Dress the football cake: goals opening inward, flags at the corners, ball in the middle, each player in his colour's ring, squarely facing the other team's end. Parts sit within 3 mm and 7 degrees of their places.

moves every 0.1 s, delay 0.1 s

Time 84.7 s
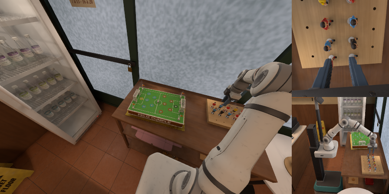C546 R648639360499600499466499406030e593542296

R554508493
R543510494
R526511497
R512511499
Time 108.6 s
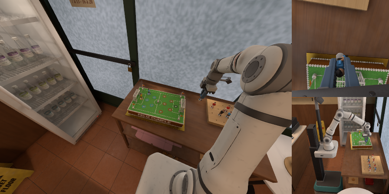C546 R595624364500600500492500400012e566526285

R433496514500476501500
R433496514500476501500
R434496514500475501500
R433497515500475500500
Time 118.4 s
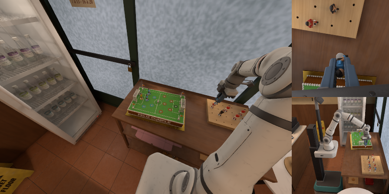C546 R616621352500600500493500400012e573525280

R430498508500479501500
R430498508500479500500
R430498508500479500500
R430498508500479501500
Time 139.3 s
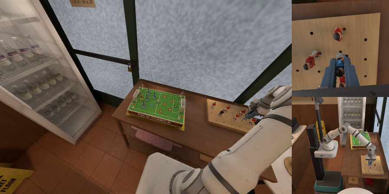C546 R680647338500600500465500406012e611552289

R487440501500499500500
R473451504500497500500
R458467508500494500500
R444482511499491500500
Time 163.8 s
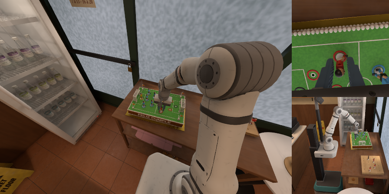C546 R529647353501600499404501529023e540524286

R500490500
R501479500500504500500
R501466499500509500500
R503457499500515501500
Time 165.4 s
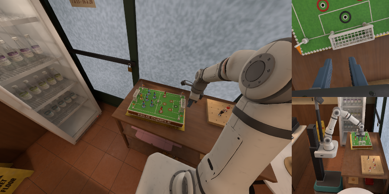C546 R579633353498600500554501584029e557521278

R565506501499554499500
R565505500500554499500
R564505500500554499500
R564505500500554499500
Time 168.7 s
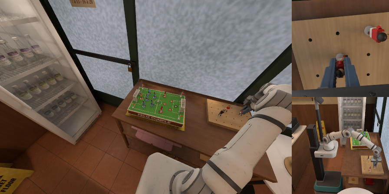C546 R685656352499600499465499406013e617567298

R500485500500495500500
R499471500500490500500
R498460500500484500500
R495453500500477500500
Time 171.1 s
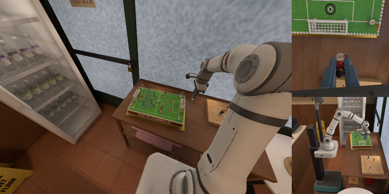C546 R583624366501600500508500600012e560524285

R437500509499448501500
R438503509500449501500
R439508507500453501500
R447516506500459501500
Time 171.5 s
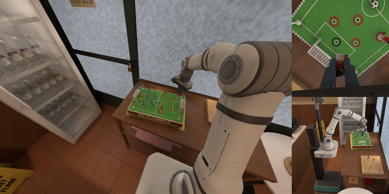C546 R557624370500600500440501580012e551524286

R458524506500466501500
R474529504500473501500
R488530502500480501500
R497523500500488501500
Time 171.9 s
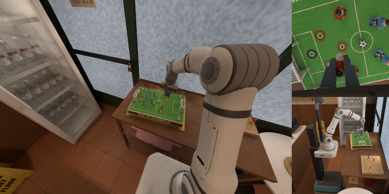C546 R539633372500600499409500540012e545527292

R500515500500494501500
R500506500
R500502500500499500500
hold
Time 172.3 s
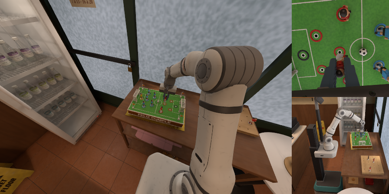C546 R538640372499600499404499529012e544529295

hold
R501503500
R502506500
R501510500
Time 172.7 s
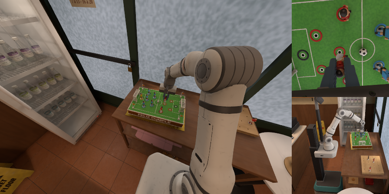C546 R538640372499600499404500529012e544529295

R500512500501500500500
R500512499
R500511500
R500509500
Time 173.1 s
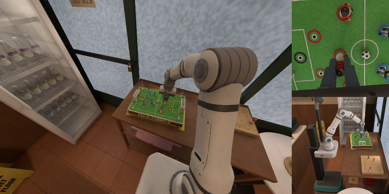C546 R539645372499600500404499529012e544530297

R500506500
hold
hold
R500500500
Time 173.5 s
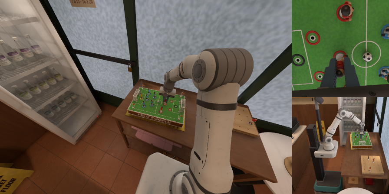C546 R539647372499600500404499529012e544531299

hold
R500500500500500500511
hold
hold
hold
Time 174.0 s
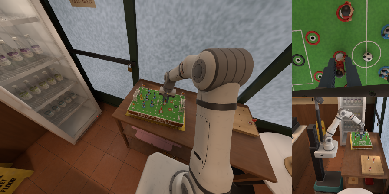C546 R539647372499600500404499529021e544531298

R500499500
R500494500500501500500
R500486500500502500500
R500471499500506500500
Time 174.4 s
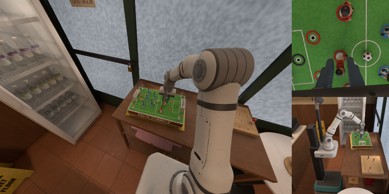C546 R539646372499600500404499529023e544531298

R501460499500511500500
R504454499500518500500
R509459498500525500506
R519473495499534500500
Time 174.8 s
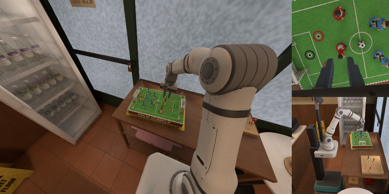C546 R540630372499600500412499547023e545527291

R531488492499541500500
R544503489499547500500
R553511487500551500500
R559514485500553500500
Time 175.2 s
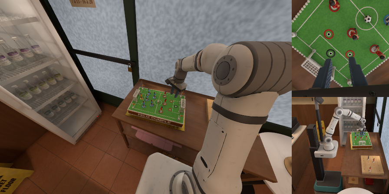C546 R554627368499600500453500588029e549524286

R561512485500554500500
R562510485499554499500
R562509485499554499500
R562508485500554499500
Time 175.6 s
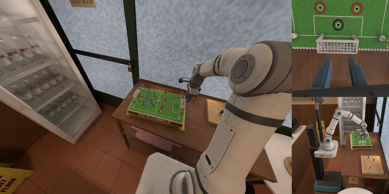C546 R578631362499600500527500596029e558524285

R562507484500554500500
R562506484500554500500
R563506484499554500500
R563505485499554499500
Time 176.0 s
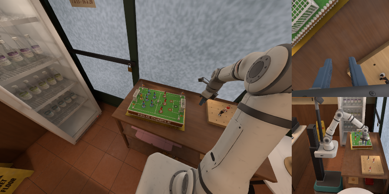C546 R604634356499600501586500551029e568525284

R562505485499554499500
R562505485500554499500
R562505484500554500500
R563505484500554500500
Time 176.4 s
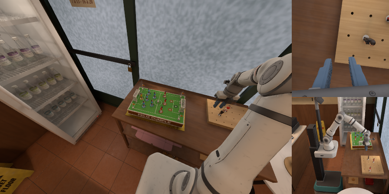C546 R629636350500600500597500477029e579529285

R563504485500554500500
R562504485499554499500
R562505484499554499500
R562506484500552499500
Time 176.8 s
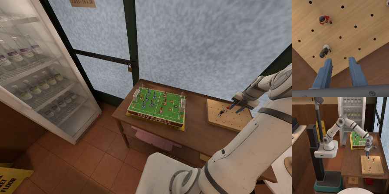C546 R655638343500600500555500416029e593536286

R562506485500549500500
R558507485500543500500
R553508487500536499500
R544508489500528499500
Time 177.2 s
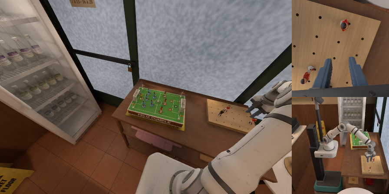C546 R679641337499600500492499400029e607546286

R534509492500521499500
R521510495500513500500
R510509498500507500500
hold
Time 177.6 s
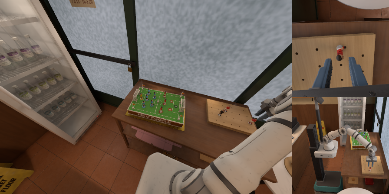C546 R691645334499600499466499406029e617556287

hold
hold
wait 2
R500507499
R500515499
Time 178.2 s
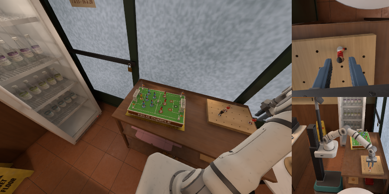C546 R692646334500600499465499406029e617557287

R501522499
R501523500
R500518499
R499512499500500500480
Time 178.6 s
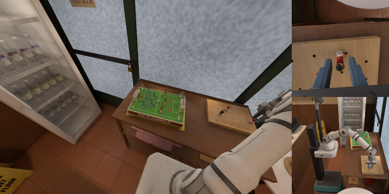C546 R692653334499600499465499406029e619560288

R500505500
hold
hold
R500498500
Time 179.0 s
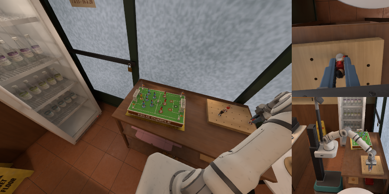C546 R692657334499600499465499406013e620561288

R500493500500498500500
R500485500500496500500
R499472500500490499500
R496462500500484499500
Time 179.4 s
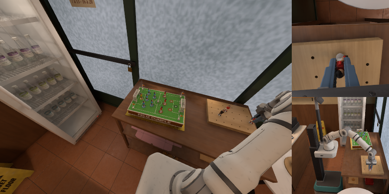C546 R692654334499600499467499405012e619560288

R488459501500477500500
R478464503500470501500
R463474506500462500500
R449484509500456500500
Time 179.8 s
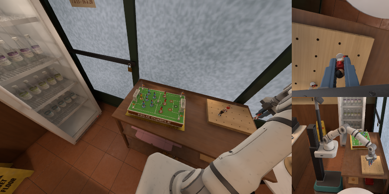C546 R688639334500600500497500400012e613551286

R440490510499452500500
R438492510499449500500
R438493510500447500500
R438492510500447500500
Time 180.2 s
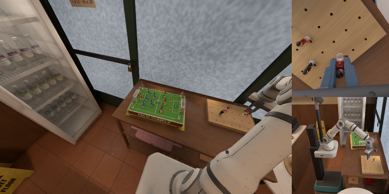C546 R665634338501600499559499419012e598538284

R438492510499447501500
R438491510499447501500
R438491510500447501500
R438491510500448500500
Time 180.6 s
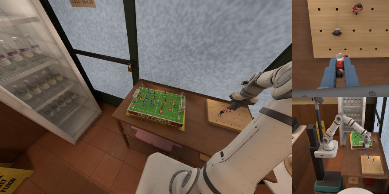C546 R640631342501600499598499481012e583529281

R438491510500448500500
R438492510499447501500
R439491510499447501500
R439491510500447501500
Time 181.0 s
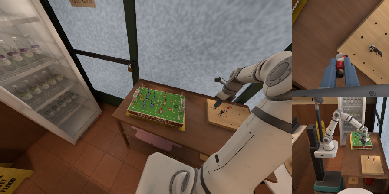C546 R615627347501600500585499553012e570523277

R438491510500447501500
R438492510500448501500
R438492511500448501500
R438493511500447501500
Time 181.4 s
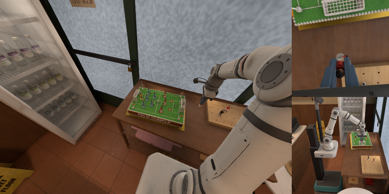C546 R590624351501600500527500596012e560520274

R437494510500447500500
R438496510500448500500
R443501510500450501500
R450508509499453501500
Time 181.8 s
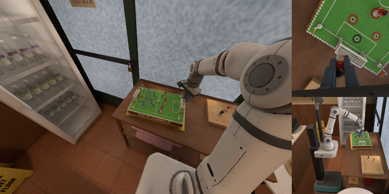C546 R564621355501600500455501589012e552519273

R464521507499459501500
R477532505500466501500
R490536503500473501500
R497533501500480501500
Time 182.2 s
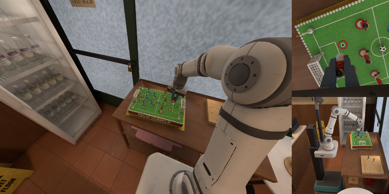C546 R548629357501600499413501548012e548521278

R499523500500488501500
R500514500500494500500
R500506500
R500503500501499500500
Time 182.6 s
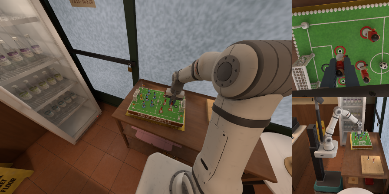C546 R547639358500600499404500530012e548523284

hold
hold
hold
hold
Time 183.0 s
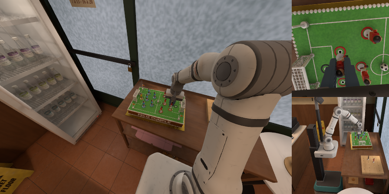C546 R547640358500600500404500529012e548523284

R500502500
R501506500
R501510500
R500512500
R500512500
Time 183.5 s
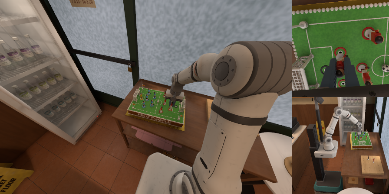C546 R548642358500600500404500529012e548524286

R500511500
R500509500
R500506500
hold
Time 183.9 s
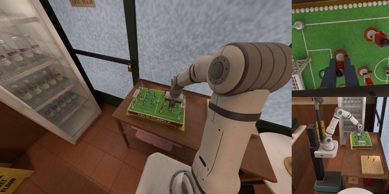C546 R548646358500600500404500529012e548525288

hold
hold
R500500499500500500511
hold
hold
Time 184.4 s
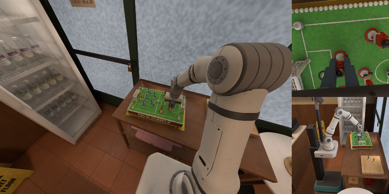C546 R548647358500600500404500529012e548525289

hold
hold
hold
R500496500
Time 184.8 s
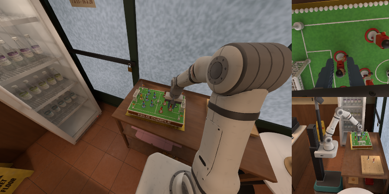C546 R548647358500600500404500529023e548525289

R500489500
R500476500
R501461500
R505451500
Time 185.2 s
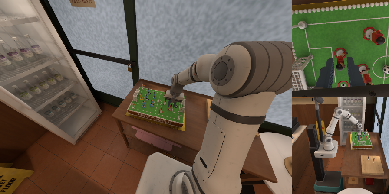C546 R548641358500600500404500529023e548524286

R511449500500501500500
R524459500499504500506
R541475501499508500500
R555491502499514500500
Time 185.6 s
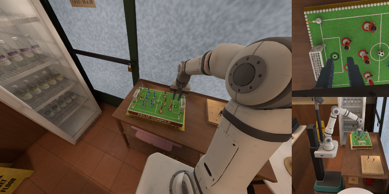C546 R554622358500600499405500532024e550520277

R564502502500521500500
R566508502500525500500
R567510502500528499500
R567512502500529499500
